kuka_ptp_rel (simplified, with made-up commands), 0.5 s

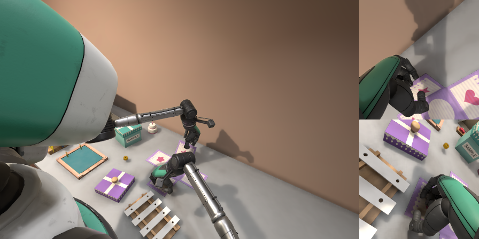R joints 46 19 -62 94 58 -71 -27, 403 57 0, -2 -13 -99, 8 99 -13, 16, tips 17 25 106, 17 68 107, 6 44 75, -10 40 66, -22 40 59. L joints 72 10 -62 54 48 -82 36, 609 50 75, -37 2 -93, -93 3 37, 15, tips 17 -24 106, 18 -65 107, 6 -43 74, -10 -40 66, -21 -39 60. Torso joints 274. Base. Camera 53 -205 628, 73 42 -54, 53 -85 6

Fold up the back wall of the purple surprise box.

R: PTP_REL {A1 0.01, A2 -0.03, A3 -0.01, A4 -0.06, A5 0.01, A6 0.01, A7 -0.02}
R: GRIP(22.2)
R: SET_index({index_x -0.5, index_y 1.5, index_z -0.1})
L: PTP_REL {A1 0.18, A2 -0.40, A3 0.05, A4 -0.97, A5 0.01, A6 0.31, A7 -0.44}
L: GRIP(17.0)
L: SET_index({index_x -0.4, index_y -3.1, index_z 1.0})
